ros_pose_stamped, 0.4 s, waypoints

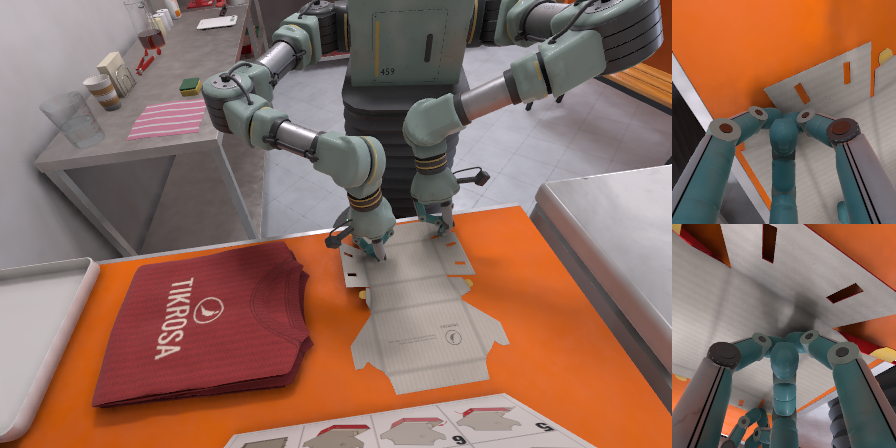R 526 -45 16, 3 18 -98, -97 -24 -7, 7, tips 0 -5 141, 8 5 146, 17 -9 108. L 456 84 16, 26 23 -94, 87 37 33, 7, tips 0 5 142, 9 -5 147, 17 10 108. Base. Camera 943 -43 571, -66 -14 -74, -12 99 -8
right_pose: {position: {x: 0.5261, y: -0.0452, z: 0.0161}, orientation: {x: -0.785, y: 0.612, z: 0.045, w: 0.081}}
right_gripper: {position: 0.0065}
right_thumb: {thumb_x: 0.0000, thumb_y: -0.0045, thumb_z: 0.1414}
right_index: {index_x: 0.0085, index_y: 0.0049, index_z: 0.1460}
right_middle: {middle_x: 0.0170, middle_y: -0.0094, middle_z: 0.1083}
left_pose: {position: {x: 0.4565, y: 0.0839, z: 0.0162}, orientation: {x: 0.534, y: 0.827, z: 0.168, w: 0.049}}
left_gripper: {position: 0.0068}
left_thumb: {thumb_x: 0.0000, thumb_y: 0.0047, thumb_z: 0.1419}
left_index: {index_x: 0.0086, index_y: -0.0053, index_z: 0.1466}
left_middle: {middle_x: 0.0169, middle_y: 0.0095, middle_z: 0.1081}
base: {forward: 0.0000, left: 0.0000, turn_left: 0.000}

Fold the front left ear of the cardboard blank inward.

right_pose: {position: {x: 0.5263, y: -0.0454, z: 0.0068}, orientation: {x: -0.784, y: 0.614, z: 0.050, w: 0.081}}
right_gripper: {position: 0.0135}
right_thumb: {thumb_x: 0.0000, thumb_y: -0.0042, thumb_z: 0.1419}
right_index: {index_x: 0.0194, index_y: 0.0059, index_z: 0.1510}
right_middle: {middle_x: 0.0172, middle_y: -0.0093, middle_z: 0.1082}
left_pose: {position: {x: 0.4569, y: 0.0776, z: 0.0280}, orientation: {x: 0.523, y: 0.834, z: 0.160, w: 0.069}}
left_gripper: {position: 0.0050}
left_thumb: {thumb_x: 0.0000, thumb_y: 0.0044, thumb_z: 0.1412}
left_index: {index_x: 0.0070, index_y: -0.0040, index_z: 0.1461}
left_middle: {middle_x: 0.0172, middle_y: 0.0096, middle_z: 0.1080}
base: {forward: -0.0001, left: 0.0001, turn_left: 0.000}
